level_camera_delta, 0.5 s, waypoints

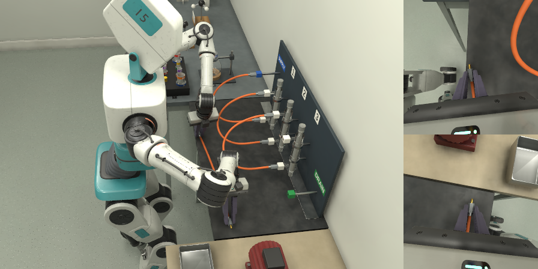R 139 1285 951, 5 95 -30, -99 0 -17, 17. L 21 1283 1438, -10 95 30, 95 0 31, 17. Base. Camera 1300, 2 67 74, 100 -3 0

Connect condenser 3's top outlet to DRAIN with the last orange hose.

R502392466503465498483 L503381450494540490483 B500500500
